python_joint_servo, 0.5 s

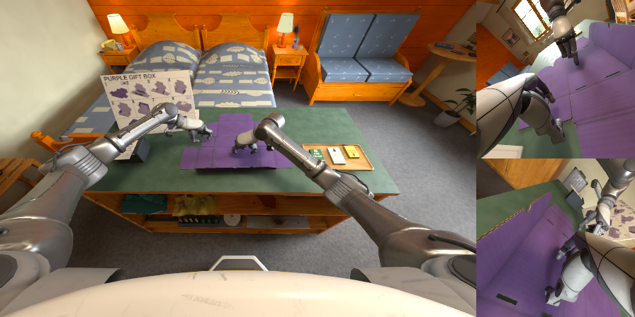R joints 39 23 -39 95 58 -71 -37, 645 -32 16, 15 -1 -99, 7 100 0, 42, tips 12 10 131, 16 91 133, 7 47 80, -10 44 71. L joints 49 43 -48 77 97 -55 -50, 722 179 26, 4 -15 -99, -28 95 -16, 23, tips 15 -23 122, 17 -79 123, 7 -47 80, -11 -43 71. Torso joints 795. Base. Head 0 52. Camera 141 -4 630, 61 0 -80, 0 -100 0
right.servo_j([0.676, 0.408, -0.684, 1.663, 1.014, -1.247, -0.646])
right.gripper.move(0.042)
right.move_thumb(0.012, 0.010, 0.131)
right.move_index(0.016, 0.091, 0.133)
right.move_middle(0.007, 0.047, 0.080)
right.move_ring(-0.010, 0.044, 0.071)
left.servo_j([0.859, 0.750, -0.834, 1.338, 1.699, -0.955, -0.879])
left.gripper.move(0.023)
left.move_thumb(0.015, -0.023, 0.122)
left.move_index(0.017, -0.079, 0.123)
left.move_middle(0.007, -0.047, 0.080)
left.move_ring(-0.011, -0.043, 0.071)
torso.move(0.795)
base.move(0.000, 0.000, 0.000)
head.move(-0.002, 0.909)

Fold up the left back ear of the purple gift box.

right.servo_j([0.685, 0.393, -0.717, 1.623, 0.984, -1.259, -0.639])
right.gripper.move(0.048)
right.move_thumb(0.012, 0.011, 0.131)
right.move_index(0.019, 0.103, 0.133)
right.move_middle(0.007, 0.047, 0.081)
right.move_ring(-0.011, 0.043, 0.071)
left.servo_j([0.858, 0.713, -0.831, 1.273, 1.705, -0.963, -0.936])
left.move_thumb(0.015, -0.024, 0.122)
torso.move(0.793)
